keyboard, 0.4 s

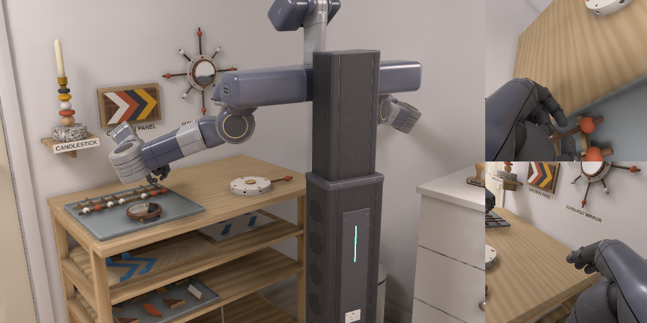R 344 397 1875, -52 80 -28, -84 -42 35, 96, tips 15 -12 123, 21 106 124, 4 106 125, -13 107 122, -28 104 102. L -320 522 1596, -4 99 12, -67 6 -74, 3, tips 18 -34 107, 18 -60 108, 7 -44 74, -10 -40 66, -22 -39 59. Base. Camera 580, -1 27 96, 100 3 0

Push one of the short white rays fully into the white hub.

L> a58 f3 s17 i1 e9
